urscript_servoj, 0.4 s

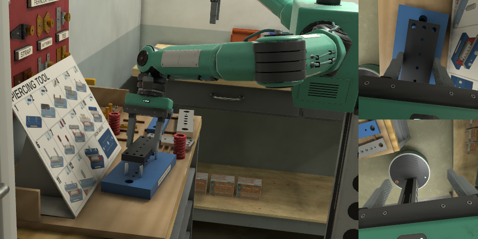R joints 119 51 -86 124 -60 101 -104, 410 -201 341, 0 0 -100, 0 -100 0, 110. L joints 109 73 -118 114 -107 92 -54, 502 487 104, 3 37 -93, 100 -10 -1, 56. Torso joints 616. Base. Camera 253 1670 566, 13 -94 -31, -99 -16 6
servoj([2.0799, 0.8955, -1.4978, 2.1577, -1.0407, 1.7653, -1.8131]) # right
rq_move(0) # right
servoj([1.9025, 1.2683, -2.0617, 1.9944, -1.8667, 1.6009, -0.9404]) # left
rq_move(126) # left
set_torso([0.616])
set_base([0.000, 0.000, 0.0000])

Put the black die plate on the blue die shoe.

servoj([2.0796, 0.8968, -1.4978, 2.1590, -1.0411, 1.7648, -1.8134]) # right
servoj([1.8947, 1.2647, -2.0625, 1.9953, -1.8728, 1.5978, -0.9339]) # left
rq_move(149) # left
set_base([0.000, 0.000, 0.0002])
